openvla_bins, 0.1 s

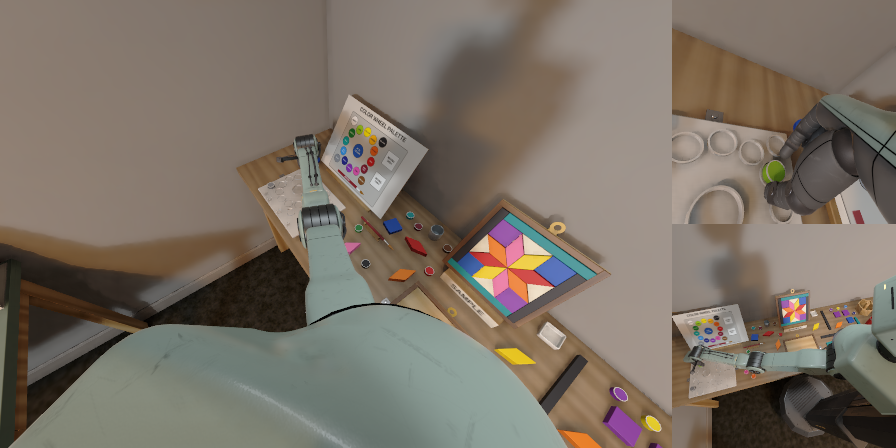R -127 -222 1035, 0 57 82, -9 -82 56, 22, tips 19 27 149, 20 84 150, 9 53 78, -13 50 69. Base. Camera 765, 0 -57 -82

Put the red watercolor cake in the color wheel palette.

131 129 120 128 129 128 63 128 128 128 128 128 128 128 128 129 128 128 130 128 128 128
